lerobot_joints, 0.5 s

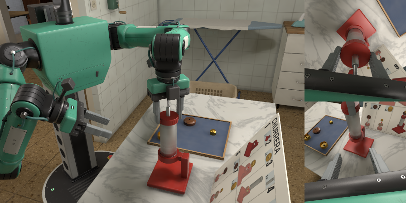R joints 38 25 -6 113 73 -91 159, 613 -178 233, 41 75 -53, 88 -48 0, 59. L joints 98 5 -83 58 -88 100 -150, 703 -16 237, 0 0 -100, 40 92 0, 58. Torso joints 567. Base. Camera 1165 -476 633, -67 58 -47, 67 74 -3
{"right_j1.pos": 38.2, "right_j2.pos": 25.3, "right_j3.pos": -6.1, "right_j4.pos": 112.6, "right_j5.pos": 72.6, "right_j6.pos": -91.0, "right_j7.pos": 159.3, "right_grip.pos": 54, "left_j1.pos": 97.5, "left_j2.pos": 5.3, "left_j3.pos": -83.2, "left_j4.pos": 58.4, "left_j5.pos": -87.7, "left_j6.pos": 100.1, "left_j7.pos": -149.7, "left_grip.pos": 53, "t1.pos": 566.9, "forward.pos": 0.0, "left.pos": 0.0, "turn_left.pos": 0.0}

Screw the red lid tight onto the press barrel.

{"right_j1.pos": 38.3, "right_j2.pos": 25.3, "right_j3.pos": -6.1, "right_j4.pos": 112.6, "right_j5.pos": 72.6, "right_j6.pos": -91.0, "right_j7.pos": 159.3, "right_grip.pos": 54, "left_j1.pos": 97.4, "left_j2.pos": 5.3, "left_j3.pos": -83.3, "left_j4.pos": 58.6, "left_j5.pos": -87.6, "left_j6.pos": 99.8, "left_j7.pos": -139.2, "left_grip.pos": 64, "t1.pos": 566.9, "forward.pos": -0.1, "left.pos": -0.1, "turn_left.pos": 0.0}
